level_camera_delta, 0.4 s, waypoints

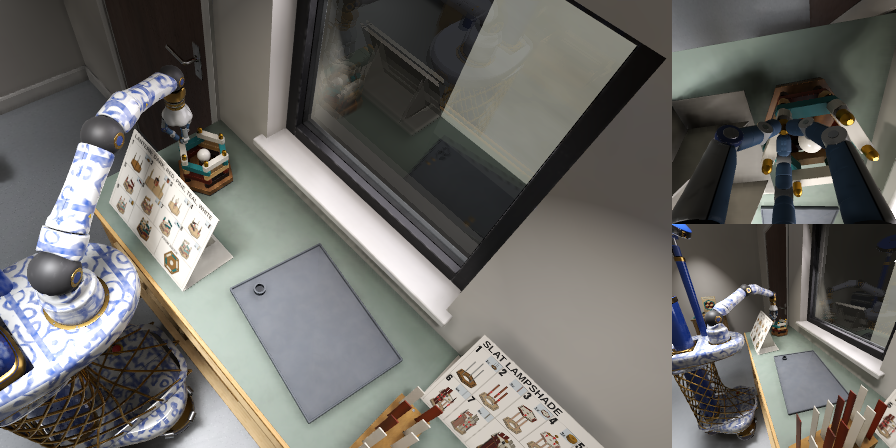R -332 1262 1112, 0 100 0, 100 0 9, 8, tips 0 -13 145, 10 6 145, -11 6 146. Base. Camera 1423, 13 83 54, 99 -15 0

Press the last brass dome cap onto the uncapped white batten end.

R500491500500500500496t500499501i501500501m501500501 B500500500
